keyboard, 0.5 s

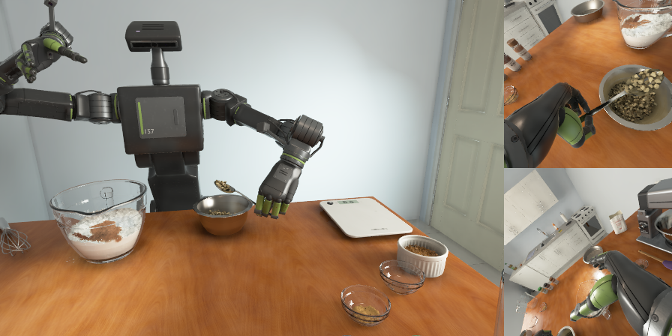R -454 -41 783, 78 40 -48, -57 13 -81, 96, tips 15 -12 123, 21 106 124, 4 106 125, -13 107 122, -28 104 102. L 20 322 714, -24 93 29, 44 -17 88, 0, tips 17 -34 107, 19 -54 108, 6 -43 71, -10 -39 107, -21 -40 57. Camera 383, -1 28 96, 100 2 0

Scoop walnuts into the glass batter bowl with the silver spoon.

L> a13 r25 s9 k1 l2
